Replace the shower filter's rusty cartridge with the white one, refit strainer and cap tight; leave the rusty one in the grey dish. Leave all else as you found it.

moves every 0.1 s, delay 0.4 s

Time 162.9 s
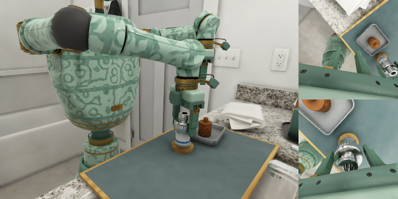C516 R527562383500600500559500419073e460491360 L552535435500600500491500400036e569481506

R500500500500445500500
R500500500500445500500
R499499500500448500500
R499499501500467500500
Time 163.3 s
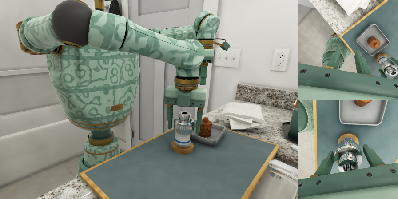C516 R527561383500600500599499486073e461488360 L552535435500600500491500400036e569481506

R499500500500488500500
R500500500
R500499500500500500500
hold
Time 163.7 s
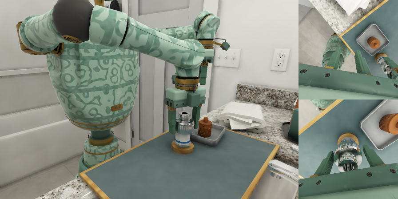C516 R527561382500600500582500558073e461486361 L552535435500600500491500400036e569481506

R499499501500500500460
R499500500500500500460
R500500500500500500460
R500500500500500500490
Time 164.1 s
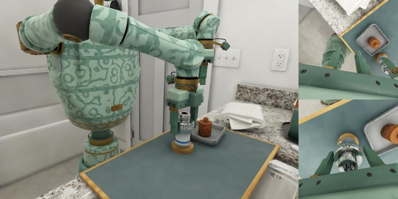C516 R527562382500600500579500561073e461486361 L552535435500600500491500400036e569481506

R500500500500504500490
R500500500500523500490
R500500500500543500500
R500500500500553500500
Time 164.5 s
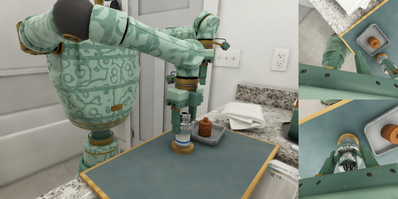C516 R527561383500600500579500561058e461486361 L552535436500600500491500400036e569481506

R500500500500555500500e499508498
R500500500500555500500
R499500500500555500500
R499500500500555500500
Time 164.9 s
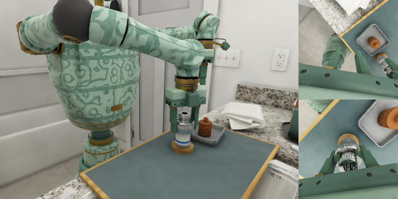C516 R527562383500600500599500515058e461487361 L552535436500600500491500400036e569481506

R499500500500555501500
R499500501500555501500
R499500501500556501500
R499500501500555500500
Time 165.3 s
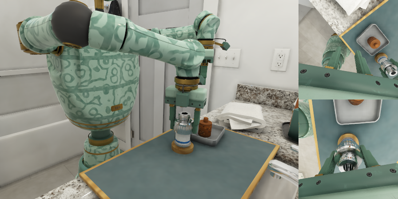C516 R527562382501600500579499439058e460490360 L552535436500600500491500400036e569481506

R499500501500555500500e499511499
R499500501501555500500
R499500501501555500500
R499500501501555500500
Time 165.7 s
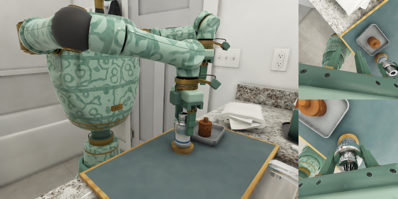C516 R527562382500600500520499402058e460492360 L552535435500600500491500400036e569481506

R500499501501555500500
R500499501501556500500
R500499502500556500500
R500499502500555500500
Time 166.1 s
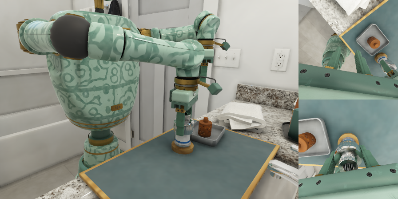C516 R527562382500600499444500417058e459496359 L552535435500600500491500400036e569481506

R500499501501555500500
R500499501501555499500
R500499501501555499500
R501499501500555500500e499515502
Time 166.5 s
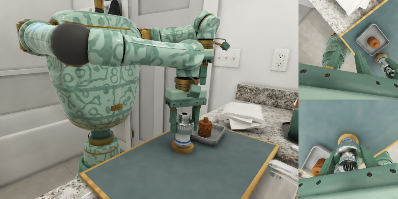C516 R527562382500600499401500483058e459499359 L552535435500600500491500400036e569481506

R501499501500552500500
R501499501500533499500
R501499501501513499500
hold
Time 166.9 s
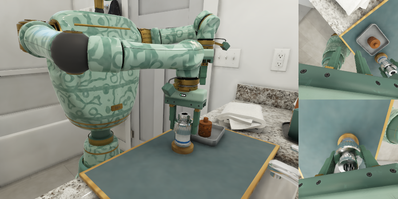C516 R527562382500600499419500559058e459503359 L552535435500600500491500400036e569481506

hold
R501499501500499499515
hold
hold
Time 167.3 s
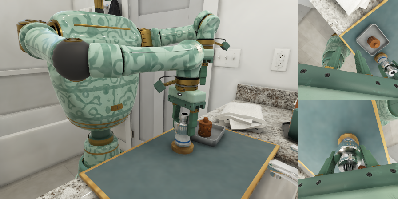C516 R527562382499600500449500586058e459507360 L552535435500600500491500400036e569481506

hold
R499500500500496500500
R499499500500477500500
R500499500500457500500
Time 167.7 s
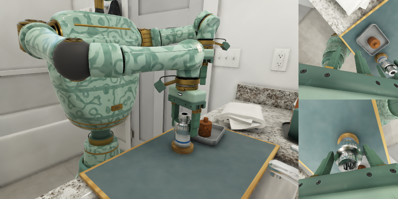C516 R527562383500600500449500586073e459507360 L552535436500600500491500400036e569481506

R500499500500447499500
R499500501500446500500
R499500500500445500500
R500500500500445500500
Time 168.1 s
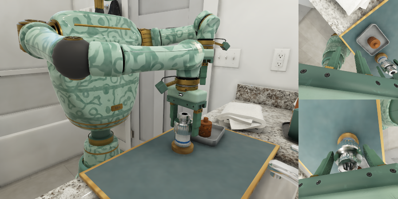C516 R527562382500600500424500565073e459505359 L552535436500600500491500400036e569481506

R500499500500445500500
R499499501500445500500
R499499501500445500500
R499499500500445500500
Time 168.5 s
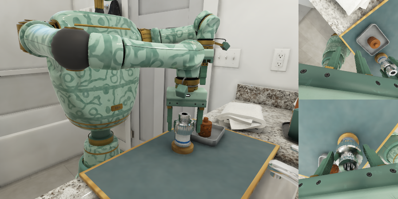C516 R527562382500600500400500491073e459501359 L552535435500600500491500400036e569481506

R500500500501445500500
R500500500501445500500
R499500500500445500500
R499499500500445499500
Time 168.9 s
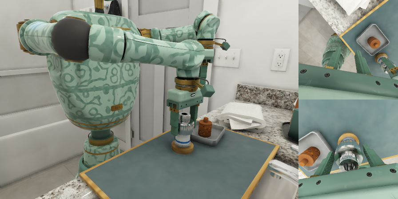C516 R527562383500600499438499422073e460496359 L552535435500600500491500400036e569481506

R500499501500445499500
R499499500500445500500
R500499501500445500500e501497501
R499500500500445500500
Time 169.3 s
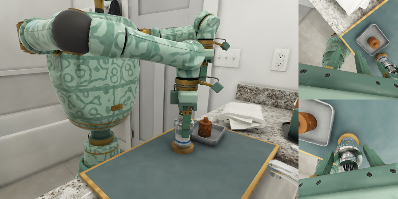C516 R527562382500600500513500401073e460492359 L552535435500600500491500400036e569481506

R499500500500445500500
R500499500500445500500
R500499501500445500500
R500500501501445500500
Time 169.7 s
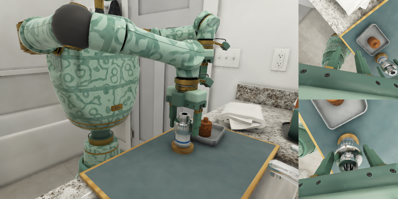C516 R527562383500600500580500440073e460490360 L552535436500600500491500400036e569481506

R499500500500445500500
R499499500500448500500
R499499500500467500500
R499500500500488500500
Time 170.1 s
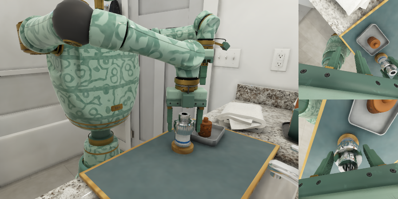C516 R527562383500600500599500516073e461488360 L552535436500600500491500400036e569481506

hold
hold
R500499500500500500460
R500499500500500500460
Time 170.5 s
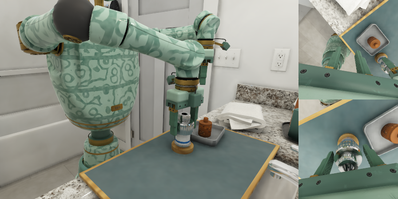C516 R527562383500600500579500561073e461486361 L552535436500600500491500400036e569481506

R500499501500500500460
R500500501500501500490
R500500500500504500490
R500500500500521500490
R500500500500540500500
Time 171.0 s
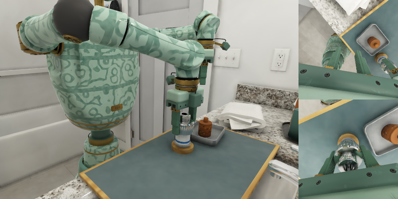C516 R527562382500600500579500562059e461486361 L552535435500600500491500400036e569481506

R500500500500550500500
R500500500500553500500
R499500501500553500500
R499500501500553500500
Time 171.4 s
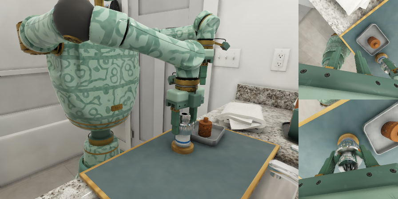C516 R527562382500600500590500544059e461487361 L552535436500600500491500400036e569481506

R499500501500552500500e499509498
R500500501500552501500
R500500501500552501500
R499500501500552500500
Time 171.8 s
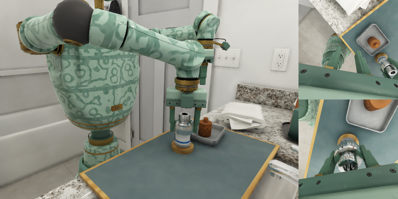C516 R527562382500600500598500479059e461488360 L552535436500600500491500400036e569481506

R499500501500552500500
R499499501500552500500
R499499501501552500500
R500499501501553500500
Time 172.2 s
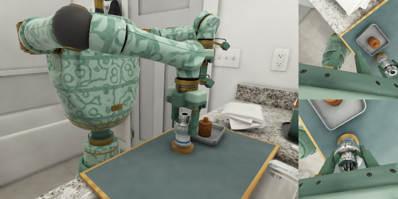C516 R527562382500600499548500413059e460492360 L552535435500600500491500400036e569481506

R500499501501553500500
R500499501500553500500
R500499501500552500500
R500499501501552500500e498512499
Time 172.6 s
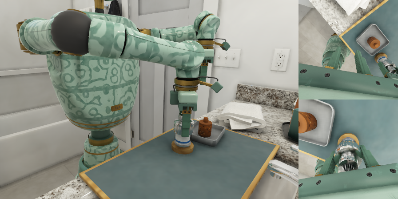C516 R527563382501600500475500403059e460495359 L552535435500600500491500400036e569481506

R500499501501552500500
R500499501501553500500
R500499501500552500500
R500499501500551500500
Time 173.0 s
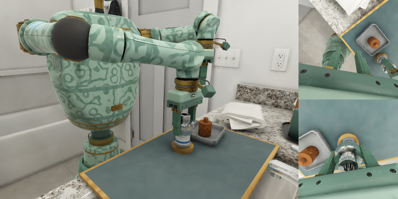C516 R527563382500600499415499448059e459498359 L552535435500600500491500400036e569481506

R500499501501543499500
R500499501501534499500
R501499501500530500500
R501499501500529500500
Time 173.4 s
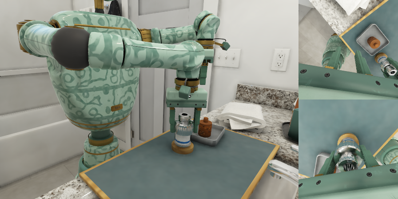C516 R527563382499600499402500521059e459503359 L552535435500600500491500400036e569481506

R501499501500529499500
R501499501500527499500
R500499500500520500500
hold
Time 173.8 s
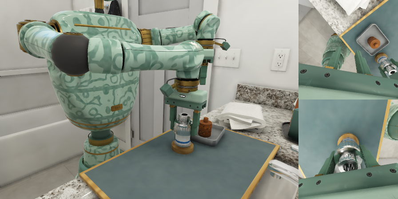C516 R527563382499600499421500561059e459505359 L552535435500600500491500400036e569481506

hold
hold
R499499499500503500522
hold
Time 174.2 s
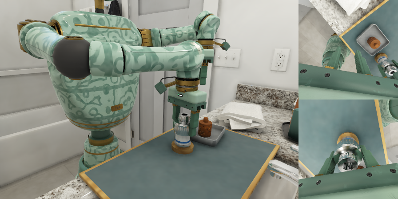C516 R527563383500600499445500583058e459507360 L552535436500600500491500400036e569481506

hold
hold
R499493501
R499483501
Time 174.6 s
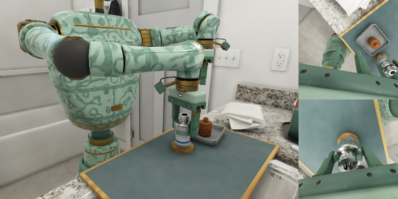C516 R527563382500600500447500585080e459507359 L552535435500600500491500400036e569481506

R499471501
R497461502
R491458507
R481461514
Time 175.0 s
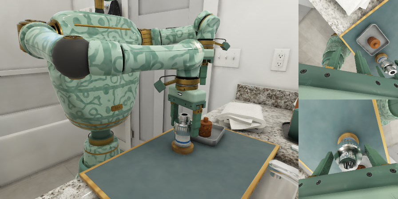C516 R527561382500600499448500585080e459506359 L552535435500600500491500400036e569481506

R473467520
R470472522e490491492
R472478521
R478484516
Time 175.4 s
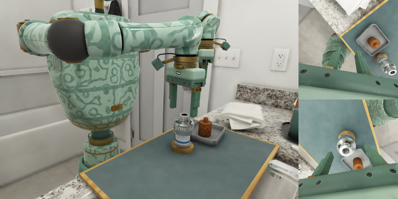C516 R523543385500600500448501585080e457495357 L552535436500600500491500400036e569481506

R486490510
hold
hold
hold
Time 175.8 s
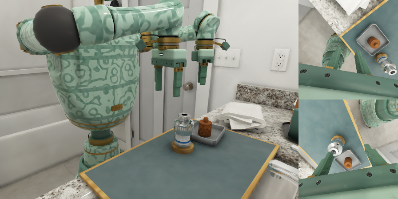C516 R513534394501600499448501585080e453492354 L552535436500600500491500400036e569481506

hold
hold
hold
hold
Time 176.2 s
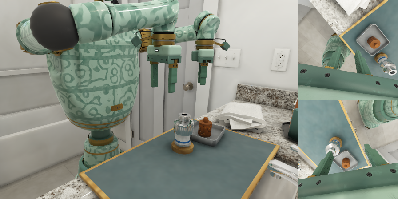C516 R511533395500600500448500585080e453491354 L552535435500600500491500400036e569481506

hold
hold
hold
hold
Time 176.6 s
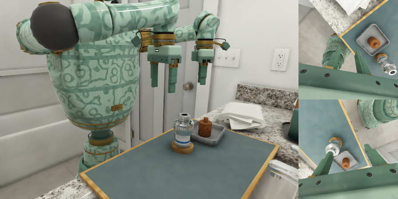C516 R511533395500600500448500585080e453491354 L552535435500600500491500400036e569481506

hold
hold
hold
hold
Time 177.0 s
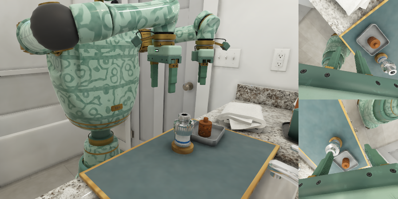C516 R511533395500600500448500585080e453491354 L552535435500600500491500400036e569481506

done
